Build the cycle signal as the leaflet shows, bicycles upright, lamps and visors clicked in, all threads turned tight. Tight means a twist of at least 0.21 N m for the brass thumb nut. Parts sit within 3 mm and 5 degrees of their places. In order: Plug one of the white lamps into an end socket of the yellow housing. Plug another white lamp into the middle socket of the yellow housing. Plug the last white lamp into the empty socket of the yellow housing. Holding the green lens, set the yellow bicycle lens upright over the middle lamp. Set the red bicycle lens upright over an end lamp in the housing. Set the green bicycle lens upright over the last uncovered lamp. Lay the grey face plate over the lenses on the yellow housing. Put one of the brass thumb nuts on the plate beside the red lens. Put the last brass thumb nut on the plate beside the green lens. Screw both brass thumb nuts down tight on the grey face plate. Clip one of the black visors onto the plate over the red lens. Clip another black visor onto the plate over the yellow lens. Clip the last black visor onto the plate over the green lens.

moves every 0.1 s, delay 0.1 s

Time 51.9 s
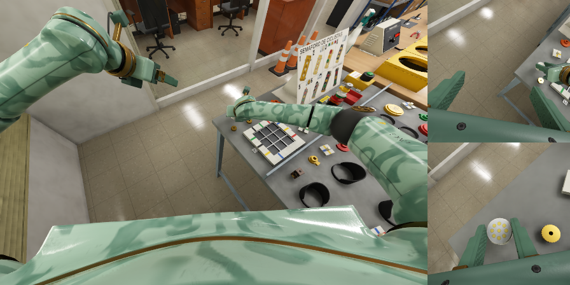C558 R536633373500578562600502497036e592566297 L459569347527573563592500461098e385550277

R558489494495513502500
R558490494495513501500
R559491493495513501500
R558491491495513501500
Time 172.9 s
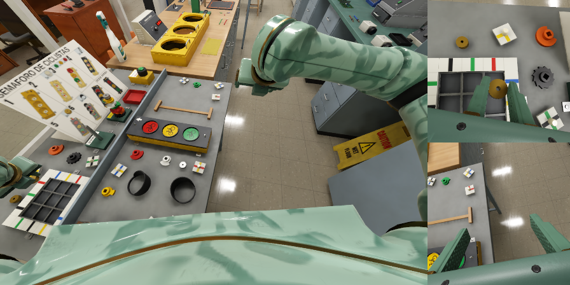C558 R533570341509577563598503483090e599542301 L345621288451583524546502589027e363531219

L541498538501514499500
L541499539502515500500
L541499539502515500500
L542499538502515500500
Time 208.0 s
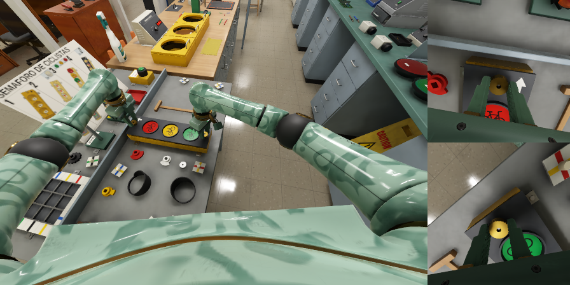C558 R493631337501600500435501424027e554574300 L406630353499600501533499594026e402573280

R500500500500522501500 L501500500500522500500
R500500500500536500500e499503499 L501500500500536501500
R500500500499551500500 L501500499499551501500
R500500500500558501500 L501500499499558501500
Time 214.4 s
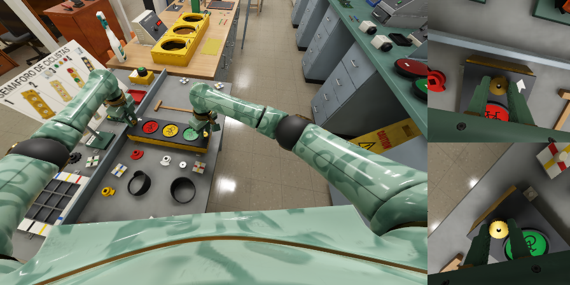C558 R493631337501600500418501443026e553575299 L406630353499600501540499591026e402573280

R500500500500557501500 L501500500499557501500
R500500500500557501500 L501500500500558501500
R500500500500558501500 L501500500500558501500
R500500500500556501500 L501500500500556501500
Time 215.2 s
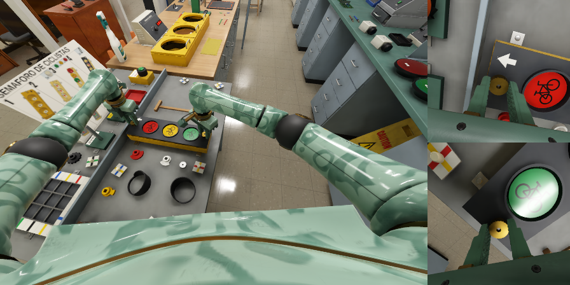C558 R492631337501600500429501570026e553574300 L406630353499600501597501477026e401573280

hold
hold
R500500500500486500512 L501499500500486500512
R500500500500470500500 L501499500500470500500
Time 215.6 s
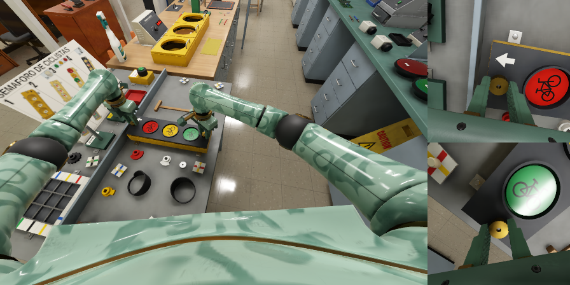C558 R492631337501600500425501566028e553574300 L406630353500600501598501482038e402573280

R500500500501456500500 L500500499500456500500
R500500499501448500500 L499500499500447500500
R500499499500444500500 L499500499501443500500
R501499500500443500500 L500500500501443500500
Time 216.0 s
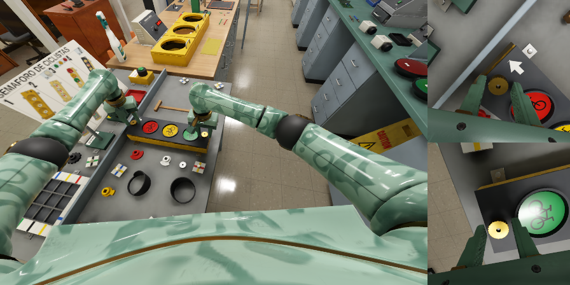C558 R492631337501600500400501501038e553574299 L406630353499600501586500552038e402573280

R501500500500442500500 L500500499500443500500
R500500499500442500500 L501499500500443499500
R500500499501443500500 L500499499500442499500
R500499500501443500500 L500499499500442500500
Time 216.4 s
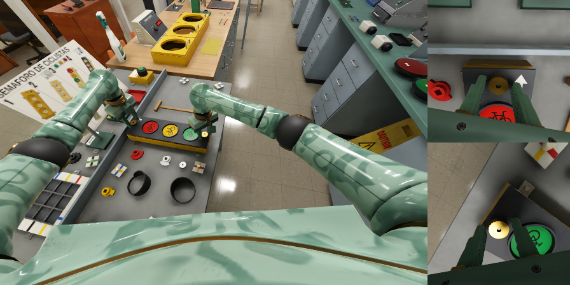C558 R492631337500600500433500426038e554575299 L406630353499600501519499598038e402574280

R500500500501443499500 L500499499500443500500
R500499500500442499500 L500499500501443500500
R500500499500442500500 L500500500501442500500e498499500
R500499499500442500500 L500500500501442499500
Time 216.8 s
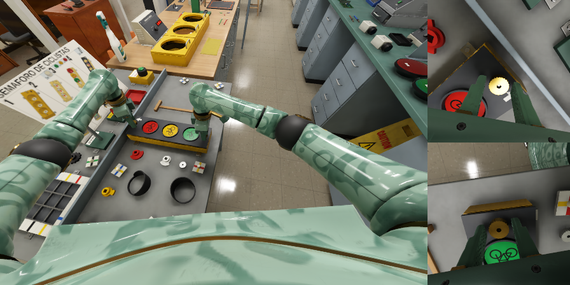C558 R492631337501600500511500401038e553575299 L406630353499600501439498579038e402574280

R501500499501443500500 L500499500501443499500
R500499500501443500500 L500499499500443499500
R500500500501443500500 L501499499500443499500
R500499500501443500500 L500500499500443499500
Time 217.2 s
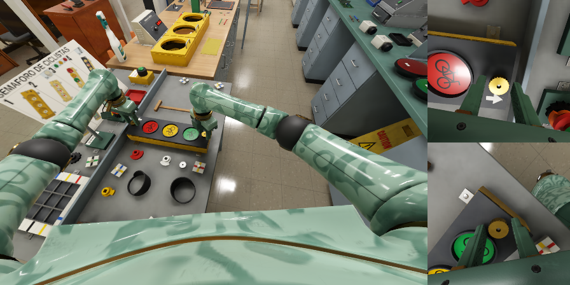C558 R492631337501600500581500441038e553575299 L406630353499600501400499508038e403574280

R500500499500442499500 L500500500501442500500
R501500500500442499500 L500499500501442500500
R500499500500443500500 L501499500501443499500
R500499500501443500500 L501500499500443499500
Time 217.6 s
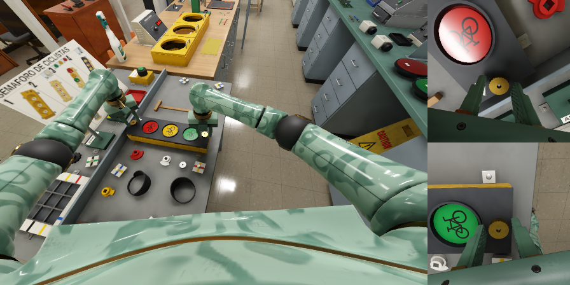C558 R493631337501600500598499521038e553575299 L406630353499600501427500431038e403575280

R500500499501442500500 L500500499500442499500
R500500499500442500500 L500499499501442499500
R500499499500443500500 L500499499501443500500
R500499500500445500500 L500499500500445500500
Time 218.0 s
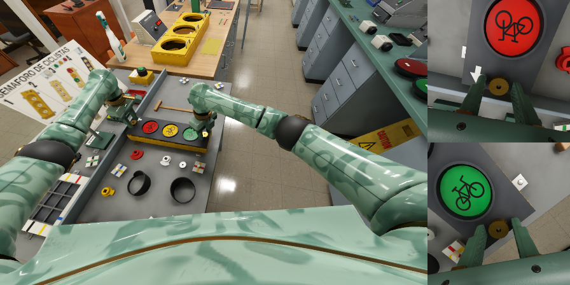C558 R492631337501600500550499587038e553575299 L406630353499600501503501400038e404576280

R501500500500452500500 L500499500500452499500
R500500500500465500462 L500500500501465499462
R500499499500492500500 L500500499501493500500
R500499499500520500500 L500499499500520501500
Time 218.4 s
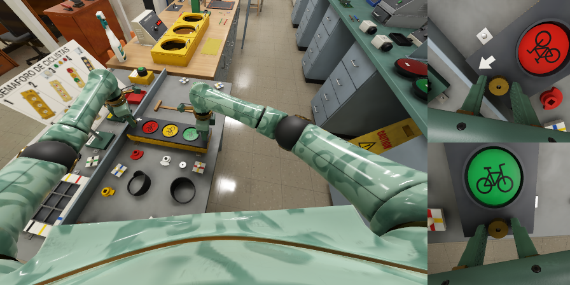C558 R492631337501600500505500600027e553575299 L406630353499600501547501412027e405576280

R500499500500542500500 L500499499499541501500
R500499500500553500500 L500499500500553501500
R500499500500557500500 L500499500500557501500
R500499500500558500500 L500499500499558501500
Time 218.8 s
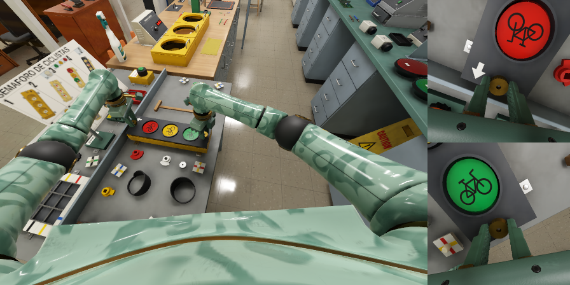C558 R492631337501600500568499573026e553575299 L406630353499600501480501402027e404576280

R500499500500557500500 L500499500499557501500
R500499500500557501500 L500499500499557501500
R500499500500557501500 L500499500499558501500
R500499500500558501500 L500499500499558501500
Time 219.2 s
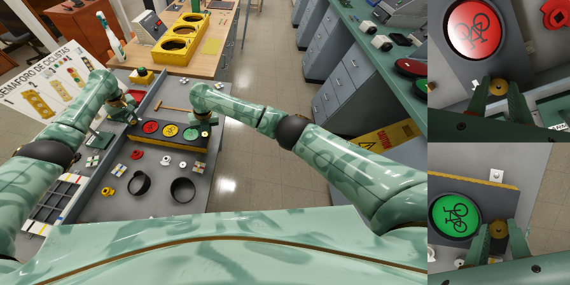C558 R492631337501600501600499499026e553575299 L406630353499600501414500450027e403575280

R500499499499558500500 L500499500499558501500
R500499499499558501500 L500499500500558501500
R500499500500557501500 L500499500500557501500
R500499500500557500500 L501499500500557501500
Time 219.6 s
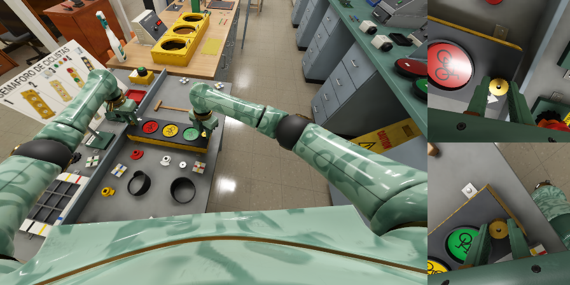C558 R492631337501600500566500425026e554574299 L406630353500600501405500531027e403574280

R500499500500558500500 L501500500500558502500
R500499500500558501500e499503498 L501500500500558502500
R500500500500558501500 L501500500500558501500
R500500500500558500500 L501500500500558501500
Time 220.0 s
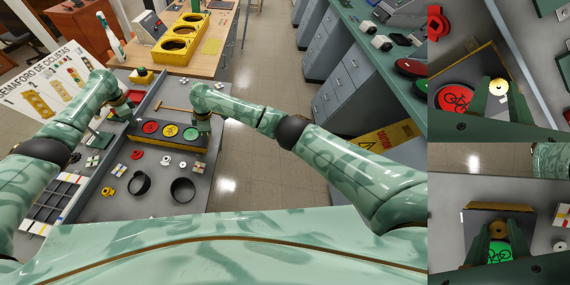C558 R492632337501600500487500401026e553575299 L406630353499600500460499592027e403574280

R500500500500557500500 L501500500500557501500
R500500500500557501500 L501500500500557500500
R500500500500557501500 L501500500500558500500
R500500500499558501500 L501500500499558501500
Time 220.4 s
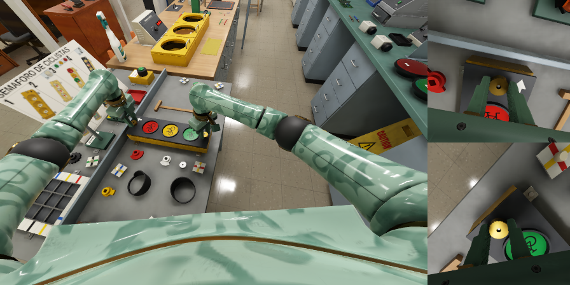C558 R492632337501600501418501443026e553575299 L406630353499600501541499591027e402573280

R500500500499558501500 L501500499499558501500
R500500500500557501500 L501500499499557501500
R500500500500557501500 L501500499499557500500
R500500500500556501500 L501500499499556501500
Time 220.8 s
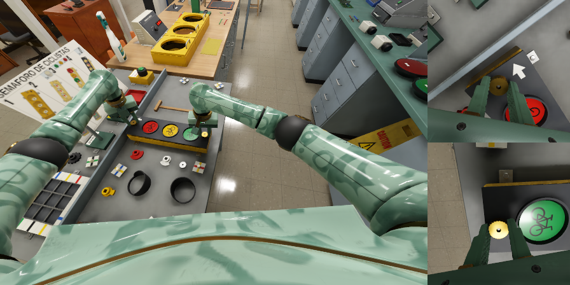C558 R492632337501600500403501523026e553575299 L406631353499600501595500531027e402573280

R500500500500549501500 L501500499499549501500
R500500500500538501500 L501500499499538501500
R500500500500521501500 L501499499500521500500
L501499499500508500500
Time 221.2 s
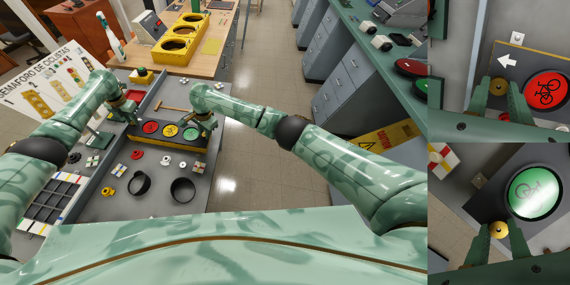C558 R492632337501600500429501570026e553575299 L406631353499600501597501476027e401573280

R500500500500501500500
hold
hold
R500500500501486500512 L501499499500485500511
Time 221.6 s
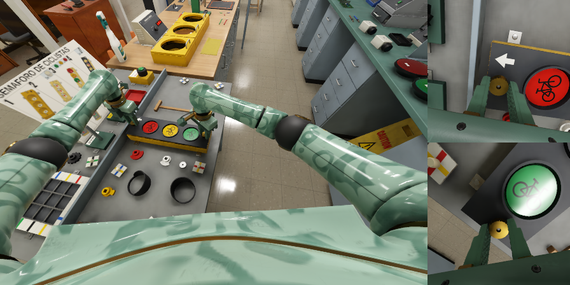C558 R492632337501600500430501571026e553575299 L406631353499600501597501475027e401573280

R500500500501470500500 L501499499500470500500
R500500500500456500500 L500499499500456500500
R500500499500447500500 L500500500500447500500
R500499499500443500500 L500500500500443499500
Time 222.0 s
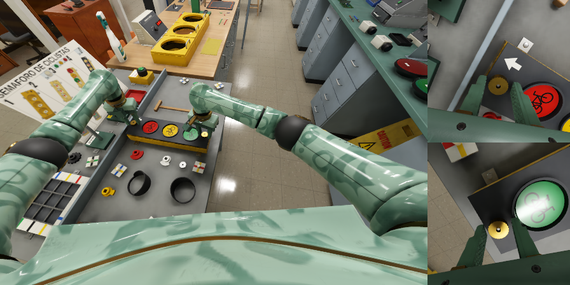C558 R492632337501600500402501521038e553575299 L406631353499600501595501532038e402573280

R501499499500442500500 L500499500501442499500
R501499500501443500500 L500499499501443500500
R500500500501443500500 L500500499500443500500
R500500499500443500500 L500500499500442499500
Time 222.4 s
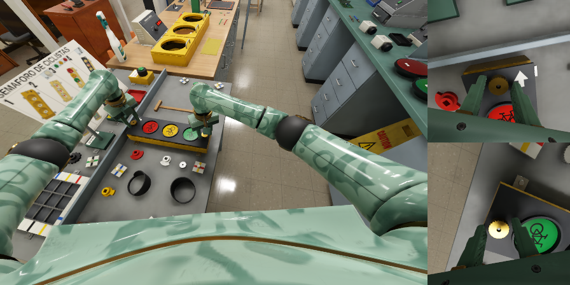C558 R492632337501600501419501442038e553575299 L406631353499600501540500592038e402574280

R500500499500443499500 L500499500500442499500
R500499500501442499500 L500499500501443499500e498498500
R500499500501442500500 L500499500501443500500
R500499499500442500500 L500499499500442500500
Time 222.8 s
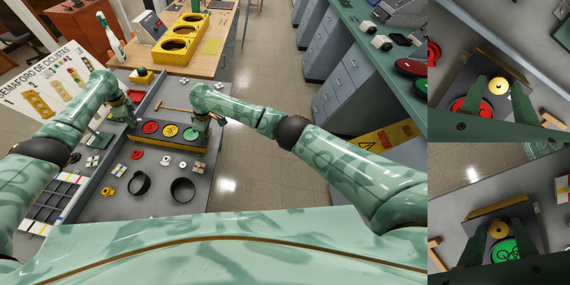C558 R492632337501600500489501401038e553575299 L406631353499600501458498591038e402574280

R500500499500443500500 L501500499500442499500
R500500500501443500500 L500500499500442499500
R500500500501443500500 L500499499501443499500
R501499499500442499500 L500499500501443500500
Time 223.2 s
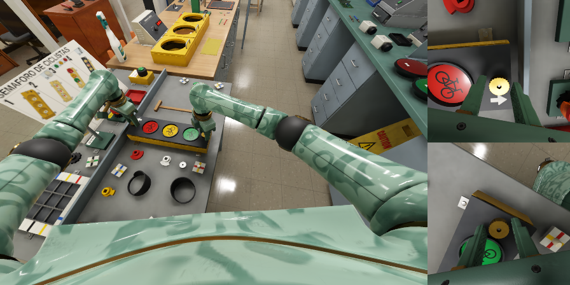C558 R492632337501600500567500425038e553575299 L406631353499600501404499529038e403574280

R501499499500442499500 L500499500500442500500
R500499500501443500500 L500500500500442499500
R500500500501443500500 L500500499501442499500
R500500500500442500500 L501500499501443499500
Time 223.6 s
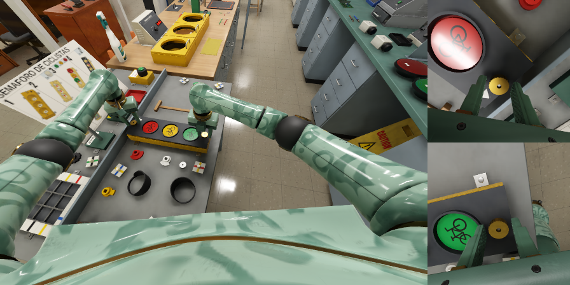C558 R492632337501600501600499500038e553575299 L406631353499600501415499448038e403575280

R500500499500442500500 L501499499501443499500
R500499500500443500500 L500499500500442499500
R500499500501443500500 L500499500500442500500
R500499500501443500500 L500499500500443500500
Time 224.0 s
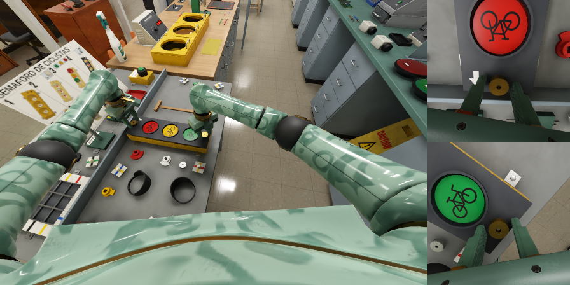C558 R492632337501600500567499574038e553575299 L406631353499600500482500402038e404576280

R500500499500444500500 L500500499501444499500
R500500499500452500500 L500500499501452499500
R500499499500465500462 L500499500501465500462
R501499500500492500500 L501499500500493500500
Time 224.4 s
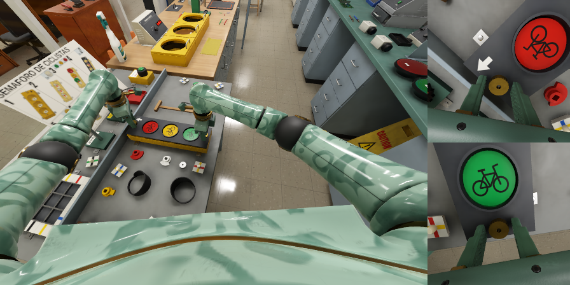C558 R492632337501600500505500600038e553575299 L406631353499600501548501413038e405577280

R501500500500520500500 L501500499500520500500
R500500500500542500500 L500500500500541501500
R500500500500553500500 L500500500499553501500
R500500500500557500500 L500500500499557501500
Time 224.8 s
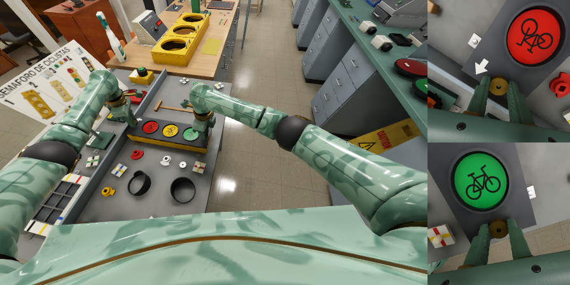C558 R492632337501600500552499586027e553575299 L406631353499600501501501400027e405576280

R500500500499558500500 L500500500499558501500
R500500499499558501500 L500500500499558501500
R500500499500558501500 L500500500499558501500
R500500499500557501500 L500500500499557501500
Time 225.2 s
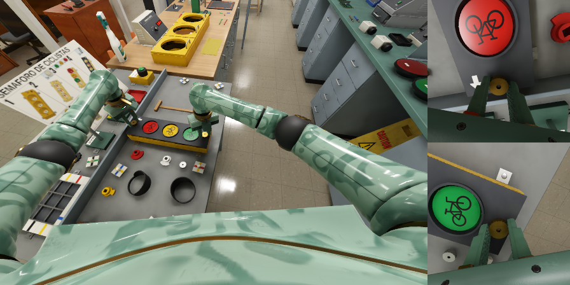C558 R492632337501600501598499518027e553575299 L406631353499600501426500433027e404576280

R500500499499557501500 L500500500499557501500
R500500499499558501500 L500500500500558501500
R500500499499558501500 L500500500500558501500
R500500499500558501500 L501500500500558501500
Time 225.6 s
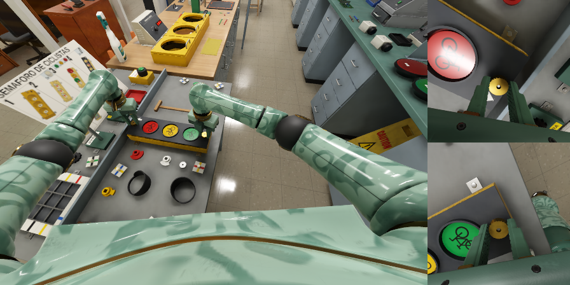C558 R492632337501600500579499439027e553575299 L406631353500600501400500510027e403575280

R500500500500558501500 L501500500500558502500
R500500500500558501500 L501500500500557502500
R500500500500558501500 L501500500500557501500
R500500500500558501500 L501500500500558501500
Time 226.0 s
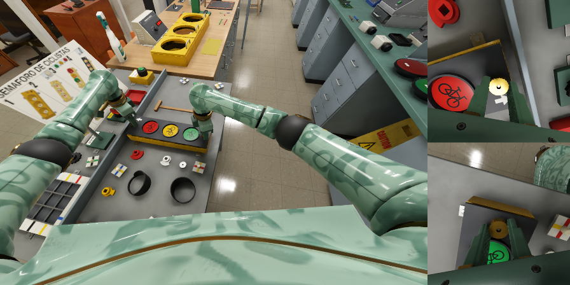C558 R493632337501600500507500400027e553575299 L406631353499600501441499580027e403574280

R500500500500557501500 L501500500500558501500
R500500500500557501500 L501500500500558501500
R500500500500558501500 L501500500500558501500
R500500500499558501500 L501500500499558501500
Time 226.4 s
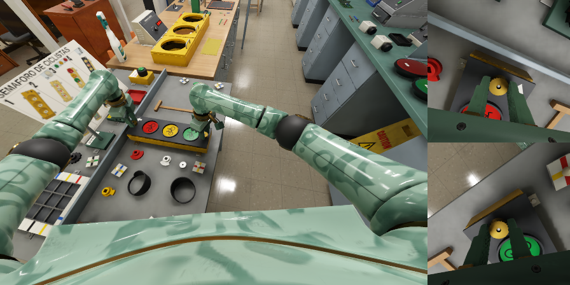C558 R493632337501600501431501428027e553575299 L406631353499600501521499598027e402574280

R500500500499558501500 L501500500499557501500
R500500500500558501500 L501500499499557500500
R500500500500558501500 L501500499499558501500
R500500500500557501500 L501500499499558501500
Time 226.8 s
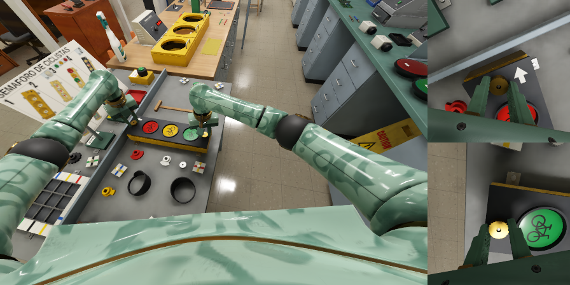C558 R493632337501600500400501504027e553574299 L406631353499600501587500550027e402573280

R500500500500556501500 L501500499499556501500
R500500500500549501500 L501500499499548501500
R500500500500538501500 L501500499499538501500
R500500500500521501500 L501500499500522501500
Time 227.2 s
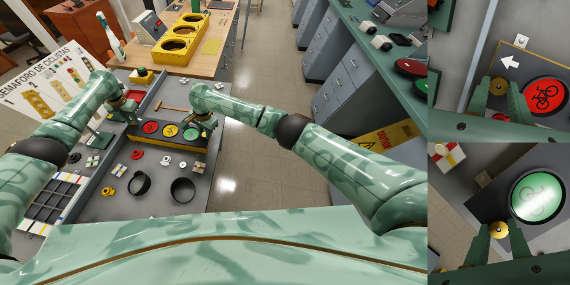C558 R492632337502600500426501567027e553574299 L406631353499600501598501482027e402573280

hold
R500500500500501501500
hold
R500500500501498501511 L501500499500498500511
R500500500501486500500 L501500499500486500500
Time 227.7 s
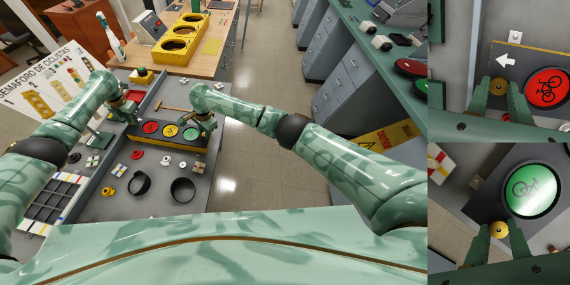C558 R492632337501600500431501572027e553574299 L406631353499600501597501476027e402573280

R500500500500471500500 L500499500500471500500
R500500499500457500500 L499499500500457500500
R500500499500448500500 L500499500500448500500
R501500500501443500500 L500500499500443500500
